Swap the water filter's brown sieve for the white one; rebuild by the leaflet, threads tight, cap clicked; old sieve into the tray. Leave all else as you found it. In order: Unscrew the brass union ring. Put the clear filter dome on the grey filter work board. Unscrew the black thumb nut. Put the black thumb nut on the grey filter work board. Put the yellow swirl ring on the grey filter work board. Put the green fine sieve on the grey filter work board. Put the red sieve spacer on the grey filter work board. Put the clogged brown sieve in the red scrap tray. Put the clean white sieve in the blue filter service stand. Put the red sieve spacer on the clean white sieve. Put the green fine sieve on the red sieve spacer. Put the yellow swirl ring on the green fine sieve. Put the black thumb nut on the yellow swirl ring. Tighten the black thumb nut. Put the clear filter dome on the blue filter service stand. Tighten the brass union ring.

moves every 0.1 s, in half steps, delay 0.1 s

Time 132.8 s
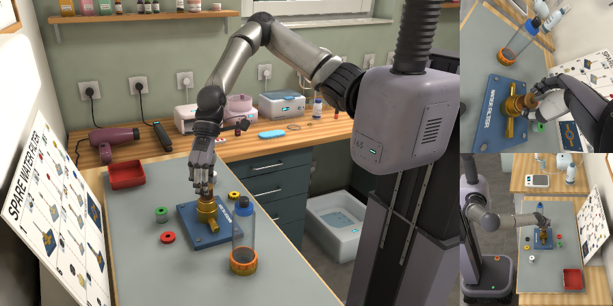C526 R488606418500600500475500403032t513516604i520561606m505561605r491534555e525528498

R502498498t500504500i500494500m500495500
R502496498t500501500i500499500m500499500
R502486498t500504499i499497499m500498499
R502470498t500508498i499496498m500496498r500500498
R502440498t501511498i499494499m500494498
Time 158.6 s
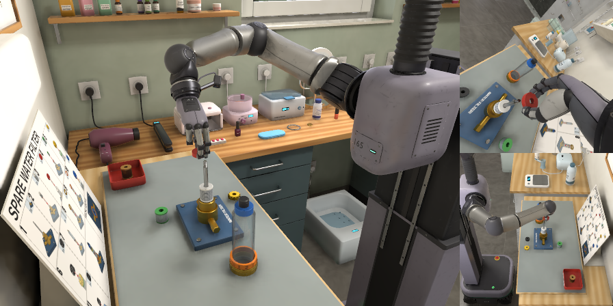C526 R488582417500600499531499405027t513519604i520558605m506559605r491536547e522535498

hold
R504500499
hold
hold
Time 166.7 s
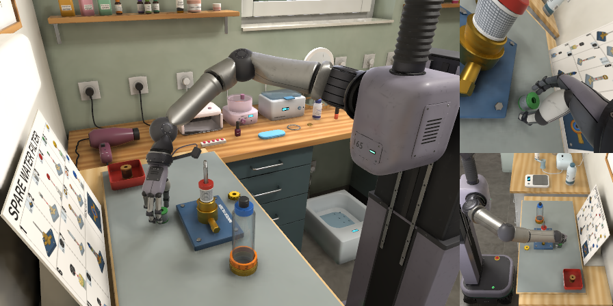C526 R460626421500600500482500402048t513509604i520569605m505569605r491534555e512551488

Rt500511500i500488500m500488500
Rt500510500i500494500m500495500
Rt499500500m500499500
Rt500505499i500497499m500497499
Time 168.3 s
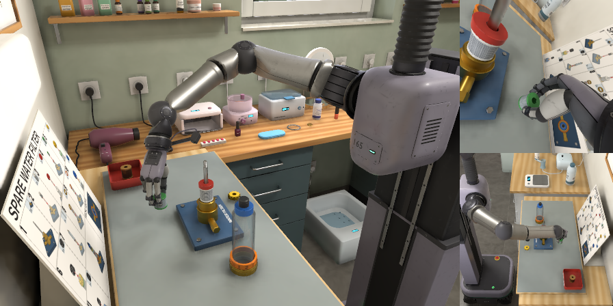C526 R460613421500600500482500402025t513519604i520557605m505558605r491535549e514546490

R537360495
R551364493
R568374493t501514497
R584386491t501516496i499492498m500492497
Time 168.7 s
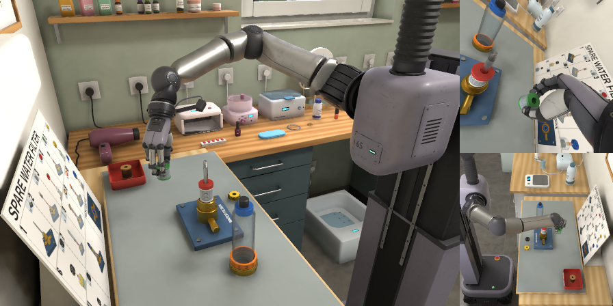C526 R465592420500600500482500402025t513519604i520557605m505558605r491536547e518536493

R602408489t502518495i499491498m500491497e551462545
R615434487t502519495m500490497e548472547
R605468488
R584496491
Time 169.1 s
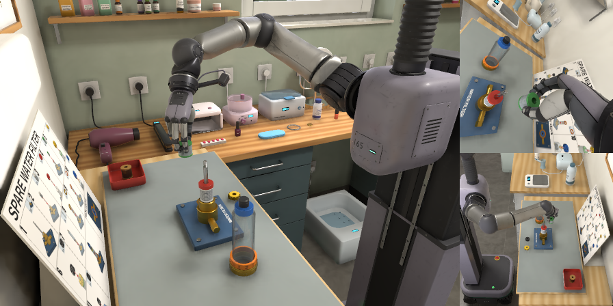C526 R480578418499600500482500402025t513520604i520557605m506557605r491536547e526529500

R551508493
R527508495
Rt502516496i499492498m499492497r500501500
Rt501513497i499494499m499493498
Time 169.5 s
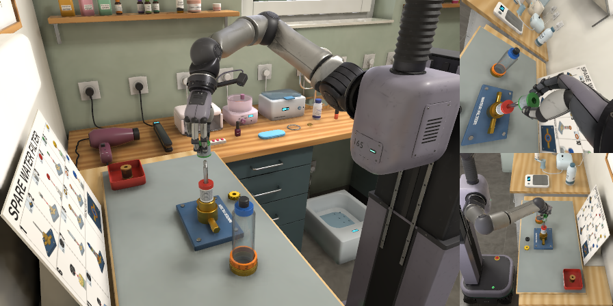C526 R488579418500600500482500402025t513520604i520557605m506557606r491536547e529528503

hold
Ri499493498
Rm500493497
R503504496
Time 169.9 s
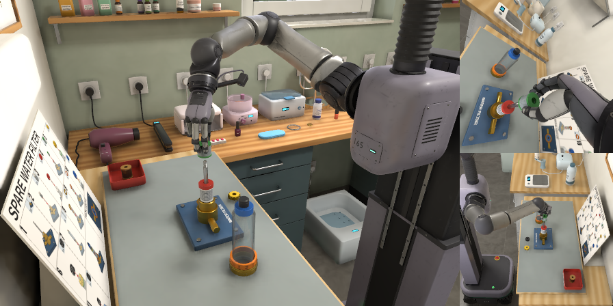C526 R489579418500600500482500402025t513519604i520557606m505557606r491537547e529528503

R503508494
R503512494
R503514496
R500516498
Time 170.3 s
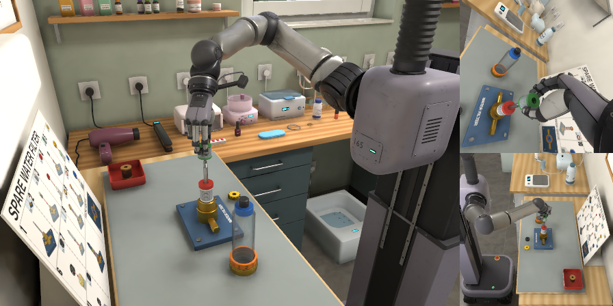C526 R489581417500600500482500402025t513519604i520557605m505557605r491537547e529528503

R502516498
R500516498
R502516498
R502516498
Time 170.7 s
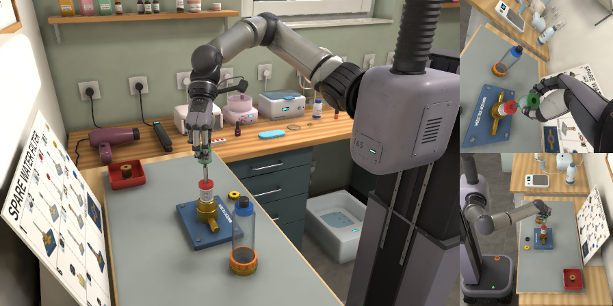C526 R489583417500600500482500402025t513519604i520557605m505557605r491537547e529529503

R502516498
R502514498
R500514498
R500514498
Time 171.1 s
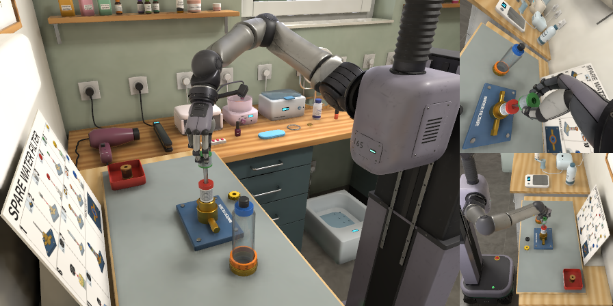C526 R489586417500600500482500402025t513519604i520557605m505557605r491537547e528529503

R502514498
R502512498
hold
hold
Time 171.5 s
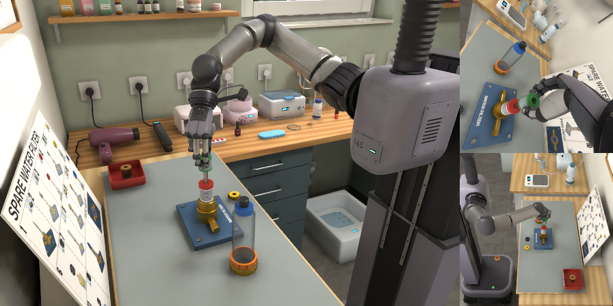C526 R489588417500600500482500402025t513519604i520557605m505557605r491537547e528530503

hold
hold
R502510498
R502524498
R502540498
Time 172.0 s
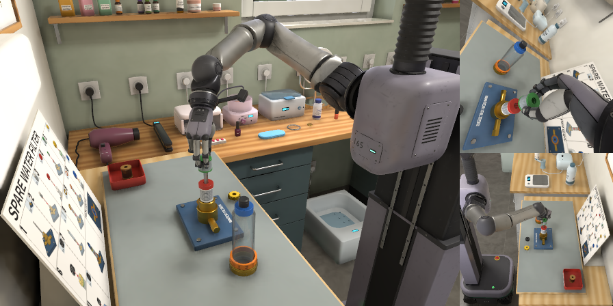C526 R489588417500600500482500402025t513519604i520557605m505557605r491537547e528530503

R502546498
R500540500
R500528500
hold
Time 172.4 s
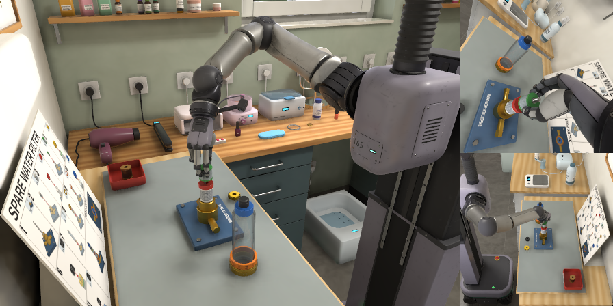C526 R489595417500600500482500402025t513519604i520557605m505557605r491537547e526532502

R502504498
hold
hold
hold
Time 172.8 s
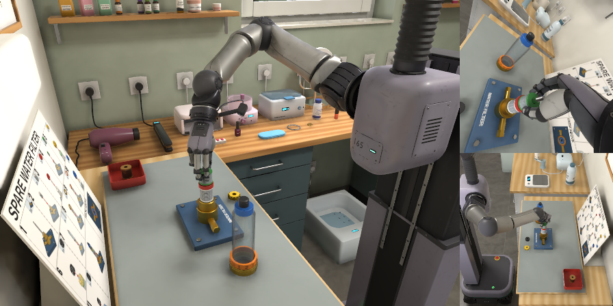C526 R489596417500600500482500402025t513519604i520557605m505557605r491537547e526532502

Rt501507499i499497499m500497499
Rt501500500i500499500m500499500
Rt500499500i500501500m500501500
Rt500498500i500503500m500503500
Rt500497500i500504500m500504500
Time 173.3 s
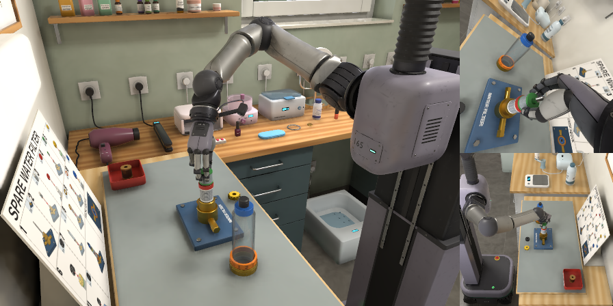C526 R489596417500600500482500402029t513517605i520558605m505559605r491537547e526532502

Rt500493500i500509500m500509500r500499502
Rt499490500i500512500m500512500r500499504
Rr500499504
Rr500499505
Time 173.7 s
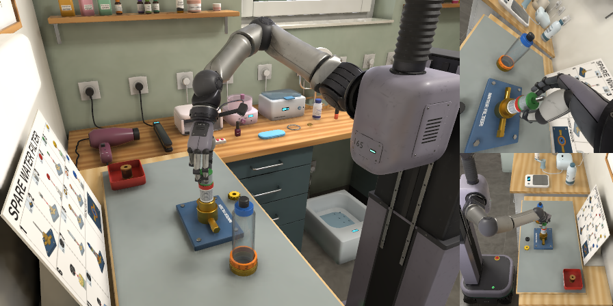C526 R489596417500600500482500402046t513510605i520568605m505568605r492536549e526532502

Rr500499504
Rr500499504
Rr500499503
hold
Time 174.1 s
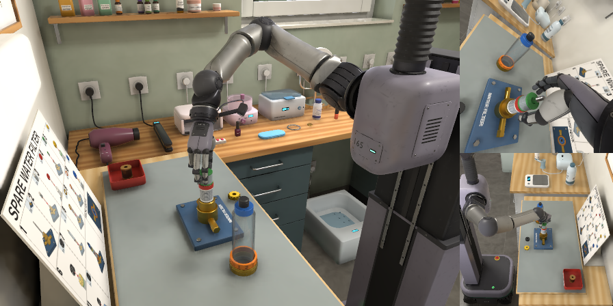C526 R489596417500600500482500402053t512507605i520571605m505572605r492534554e526532502

R502496498
R502490498
R502480498
R502464498
R500450498
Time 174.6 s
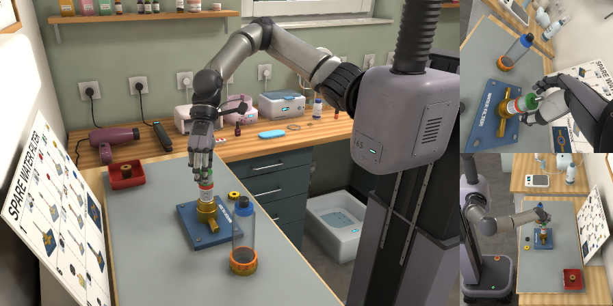C526 R489595417500600500482500402053t512506605i520571605m505572605r492534556e526531502

R509444511500492500500
R525448538500480500500
R542468564500466500500e534552565
R555494586500456500500
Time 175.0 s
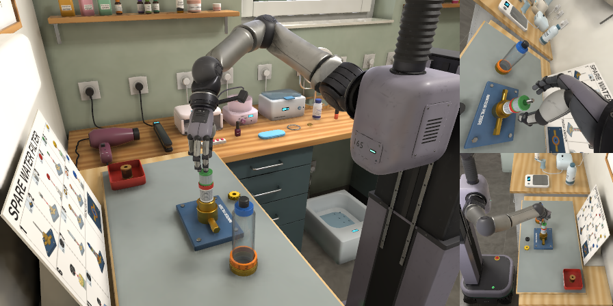C526 R490587420500600500487500401053t512506605i520571605m505572605r492534556e530533507

R558526592500450500500
R559552590500450500500
R554578582502454500500
R547598569502460500500
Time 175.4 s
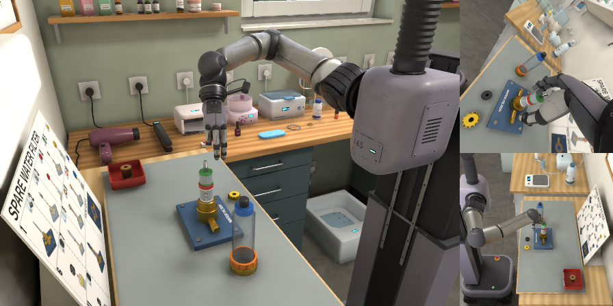C526 R497589432499600500509500400053t512506605i520571605m505572605r492534556e535543516

R539614556502468498500
R529624540500476498500
R521618527500484498500
R512604516500490500500
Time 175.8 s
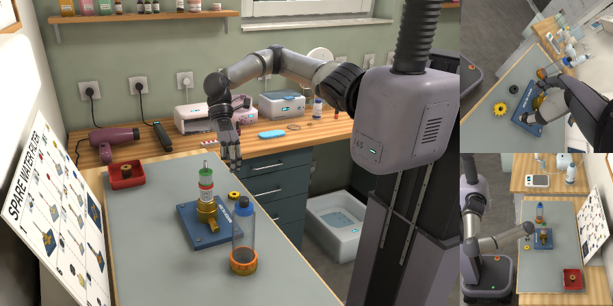C526 R504608443500600500528500404053t512506605i520571605m505572605r492534556e540555522

R507576509
R504546503
hold
hold
